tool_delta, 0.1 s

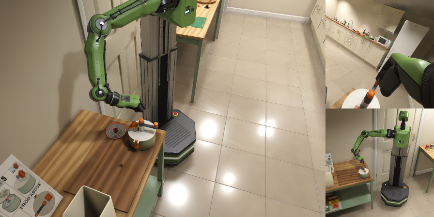R -90 790 816, 39 90 17, 92 -39 -6, 0, tips 21 44 80, 18 46 124, 6 44 74, -10 40 66. Base. Camera 1035, 1 69 72, 100 -2 0

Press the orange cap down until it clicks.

R516514471493515494500t500500500i500501500m500500500r500500500 B500500500
